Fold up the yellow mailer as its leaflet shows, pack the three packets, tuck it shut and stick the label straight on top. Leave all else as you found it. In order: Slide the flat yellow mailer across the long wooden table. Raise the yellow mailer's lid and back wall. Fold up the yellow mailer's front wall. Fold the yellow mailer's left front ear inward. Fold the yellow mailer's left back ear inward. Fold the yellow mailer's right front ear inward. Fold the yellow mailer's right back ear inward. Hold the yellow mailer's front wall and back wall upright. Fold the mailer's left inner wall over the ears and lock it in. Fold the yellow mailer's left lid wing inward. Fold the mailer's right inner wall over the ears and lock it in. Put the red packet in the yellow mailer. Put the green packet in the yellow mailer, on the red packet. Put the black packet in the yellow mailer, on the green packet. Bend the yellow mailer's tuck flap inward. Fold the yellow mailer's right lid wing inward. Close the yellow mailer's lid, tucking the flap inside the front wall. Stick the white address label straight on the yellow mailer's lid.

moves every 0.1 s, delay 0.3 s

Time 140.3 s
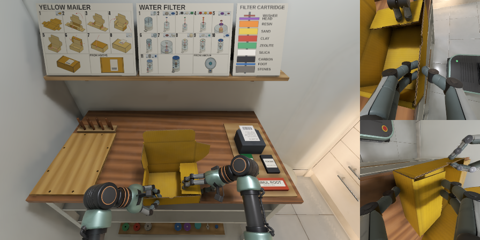C541 R514662328433574505426433498083t500450645i512550646m488549646e553635247 L476662316555578529509528405002t500512644i512492647m488494646e447635223 E500541

Lt500503501i500494500m500492501
Li500494500
Ri500496501 Lt500503501
hold
L500497499t500504500i500496500m500495500
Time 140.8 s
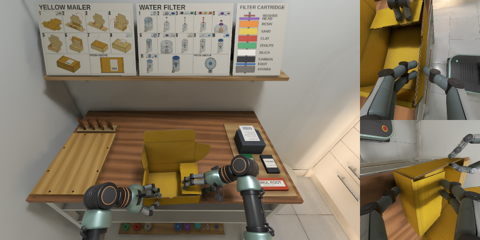C541 R514662328433574505426433498083t500450645i512549646m488549646e553635247 L476662316555578529509528405012t500516645i512486647m488487646e447635222 E500541

L499490499t500505500i500496500m500495500
L499482498
L498479498t500506500i500494500m500494500
L498479498t500504500i500496500m500496500
Ri500497500 L496482499499501499500t500507500i500492500m500492500
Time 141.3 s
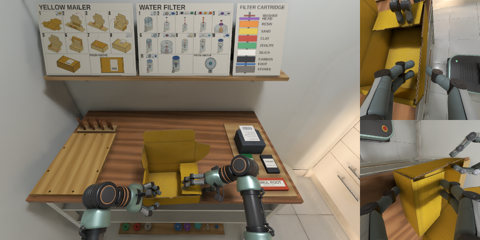C541 R514662328433574505426433498082t500450645i512549647m488549646e553635247 L476660316555578529509528405023t500521645i512480647m488480647e447635223 E500541

L494486499499501498500t500504500i500496500m500496500
L491491500499501497500t500508500i500491500m500492500
L489495501499501495500t500504500i500496500m500496500
Ri500498500 L488498502499501495500t500509500i500491500m500491500
L487499502498501495500t500503500i500497500m500496500
